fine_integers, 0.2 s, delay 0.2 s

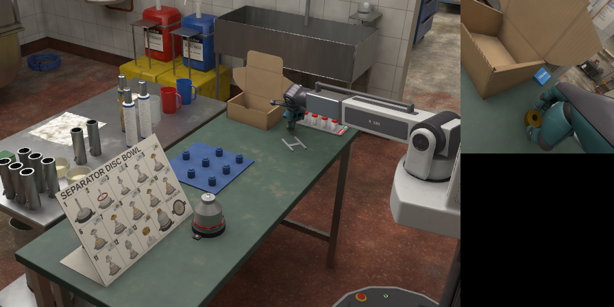R 629 -401 29, 0 1 -100, 14 -99 0, 25, tips 15 27 122, 24 67 123, 6 66 122, -8 30 72, -17 30 62. Base. Camera 96 1568 1077, 33 -80 -51, -92 -39 1
62913,-40108,2904,-31290,-2191,-82,2511,1474,2670,12156,2427,6735,12297,610,6629,12200,-814,2986,7157,-1651,3027,6229,0,0,0

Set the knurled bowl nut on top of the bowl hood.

63309,-32896,5098,-30759,-6241,-76,954,1680,4515,11611,2251,5577,12107,614,5905,12002,-801,2820,6535,-1589,3084,5806,-1,1,-1
